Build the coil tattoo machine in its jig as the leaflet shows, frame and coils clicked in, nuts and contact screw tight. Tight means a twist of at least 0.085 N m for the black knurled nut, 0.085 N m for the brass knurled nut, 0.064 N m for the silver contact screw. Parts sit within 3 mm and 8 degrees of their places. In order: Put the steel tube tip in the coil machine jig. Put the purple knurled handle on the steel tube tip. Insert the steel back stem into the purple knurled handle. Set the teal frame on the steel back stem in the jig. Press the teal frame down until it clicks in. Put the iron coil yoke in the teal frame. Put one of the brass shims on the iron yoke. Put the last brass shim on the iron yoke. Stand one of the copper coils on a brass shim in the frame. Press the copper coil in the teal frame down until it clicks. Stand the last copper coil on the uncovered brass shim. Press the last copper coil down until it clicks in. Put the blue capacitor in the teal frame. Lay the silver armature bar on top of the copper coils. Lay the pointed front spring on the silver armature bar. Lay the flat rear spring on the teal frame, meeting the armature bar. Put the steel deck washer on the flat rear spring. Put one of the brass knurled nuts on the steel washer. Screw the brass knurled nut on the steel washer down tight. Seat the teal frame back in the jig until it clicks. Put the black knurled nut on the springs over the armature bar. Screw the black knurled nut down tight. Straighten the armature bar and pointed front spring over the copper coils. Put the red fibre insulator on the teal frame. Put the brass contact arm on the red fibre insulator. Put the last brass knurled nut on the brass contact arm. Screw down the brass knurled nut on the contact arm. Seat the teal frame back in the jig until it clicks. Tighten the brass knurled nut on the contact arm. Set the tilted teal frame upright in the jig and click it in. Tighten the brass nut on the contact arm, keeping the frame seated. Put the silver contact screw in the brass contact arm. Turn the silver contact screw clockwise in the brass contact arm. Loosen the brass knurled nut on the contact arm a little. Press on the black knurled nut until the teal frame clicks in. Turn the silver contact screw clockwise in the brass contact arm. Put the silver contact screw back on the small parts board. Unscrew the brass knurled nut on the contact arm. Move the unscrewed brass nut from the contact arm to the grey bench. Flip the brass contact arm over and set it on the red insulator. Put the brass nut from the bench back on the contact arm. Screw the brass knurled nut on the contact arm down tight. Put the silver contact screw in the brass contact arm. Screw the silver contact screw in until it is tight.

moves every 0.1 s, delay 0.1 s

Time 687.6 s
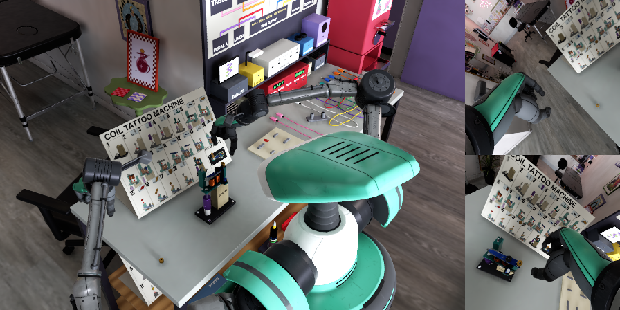C541 R490709508493599491426501567036t515512625i514582625m506544574r490540566l479539560e597654504 L421687423500600499561499421017t515475624i515431626m507456574r490460566l479461559e442676329

R483496473497500502500t500502500i500498500m500500499r499500500l501500500
R480496467496499503500t500504500i500496500
R478498465497499503500t500498500i500501500m500500501r500500501
R478502467497500503500t500499500m500500501
